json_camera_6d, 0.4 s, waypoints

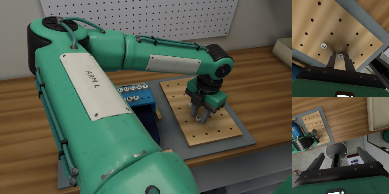R 416 -207 472, -3 72 69, 99 -9 13, 110. L 170 62 707, -3 73 69, 64 54 -55, 28. Camera 565, 3 -72 -69
{"right": {"position": [0.416, -0.207, 0.472], "rotation": [-0.153, -0.684, 0.714, 0.988, -0.087, 0.128], "gripper": 0.110}, "left": {"position": [0.170, 0.062, 0.707], "rotation": [0.770, -0.421, 0.479, 0.637, 0.543, -0.548], "gripper": 0.028}}

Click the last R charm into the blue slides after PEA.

{"right": {"position": [0.416, -0.207, 0.472], "rotation": [-0.153, -0.684, 0.713, 0.988, -0.088, 0.128], "gripper": 0.110}, "left": {"position": [0.169, 0.061, 0.707], "rotation": [0.770, -0.421, 0.479, 0.637, 0.543, -0.548], "gripper": 0.000}}
